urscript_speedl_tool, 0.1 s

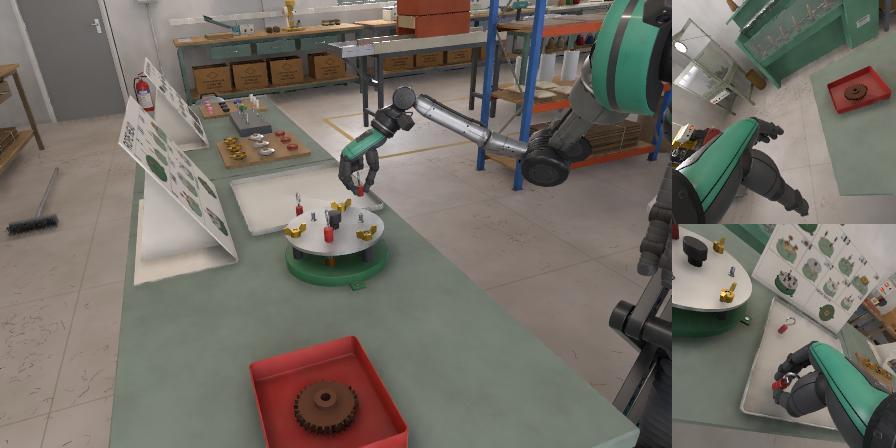R 30 422 1000, -1 100 0, -99 -1 -10, 9, tips 15 34 123, 23 57 125, 6 57 125, -9 41 58, -21 41 53. L 279 205 340, 0 100 0, 77 0 63, 96, tips 15 12 123, 21 -106 124, 4 -106 125, -13 -107 122, -28 -104 102. Camera 468, -3 46 89, 100 6 0

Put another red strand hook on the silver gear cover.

speedl(in_tool([0.184, 0.013, -0.121, 0.00, 0.00, 0.36]), a=5) # right
rq_move(255) # right
set_thumb([0.001, 0.012, -0.003]) # right
set_index([0.000, 0.000, 0.000]) # right
set_middle([0.000, 0.000, 0.000]) # right
set_ring([0.000, 0.000, 0.000]) # right
set_little([0.000, 0.000, 0.000]) # right
speedl(in_tool([0.000, 0.000, 0.000, 0.00, 0.00, 0.00]), a=5) # left
rq_move(0) # left
set_thumb([0.000, 0.000, 0.000]) # left
set_index([0.000, 0.000, 0.000]) # left
set_middle([0.000, 0.000, 0.000]) # left
set_ring([0.000, 0.000, 0.000]) # left
set_little([0.000, 0.000, 0.000]) # left
